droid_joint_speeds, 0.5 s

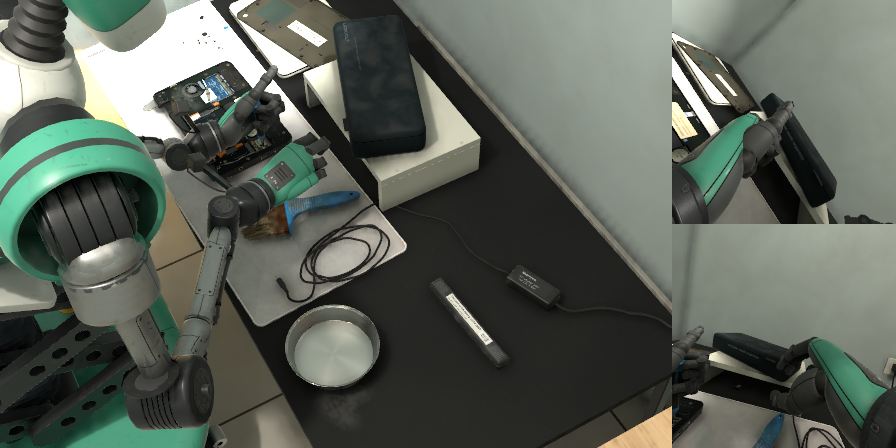R joints 29 23 -55 105 111 36 -69, 533 52 146, 57 48 -67, 79 -7 61, 32, tips 15 23 125, 24 70 125, 6 70 125, -10 40 66, -21 39 59. L joints 9 16 -17 91 46 31 57, 568 173 130, 80 -60 2, -60 -80 -2, 0, tips 67 -94 80, 23 -42 60, 6 -41 60, -12 -35 47, -29 -43 56. Torso joints 6. Camera 126 -988 1412, 24 56 -79, 88 -47 -6

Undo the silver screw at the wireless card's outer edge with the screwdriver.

[0.00, 0.00, 0.00, 0.00, -0.01, 0.00, 0.01, 0.67, 0.000, 0.000, 0.000, 0.000, 0.000, 0.000, 0.000, 0.000, 0.000, 0.000, 0.000, 0.000, 0.000, 0.000, 0.000, 0.27, 0.71, -0.51, -0.05, -0.25, 0.11, 0.77, 1.00, 0.000, 0.000, 0.000, 0.000, 0.000, 0.000, 0.000, 0.000, 0.000, 0.000, 0.000, 0.000, 0.000, 0.000, 0.000, 0.001]
